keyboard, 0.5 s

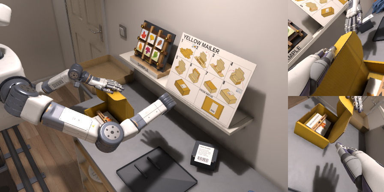R 34 926 1041, 2 100 -5, -48 5 88, 28, tips 55 104 74, 26 140 101, 5 153 102, -18 145 97, -40 123 85. L -219 895 1250, 29 96 -1, -96 29 2, 29, tips 56 -104 74, 27 -143 97, 4 -153 102, -17 -145 97, -40 -122 85. Base. Camera 1899, 0 58 81, 100 1 0

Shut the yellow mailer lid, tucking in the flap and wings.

R> a57 s15 e2 L> f12 s1 x1
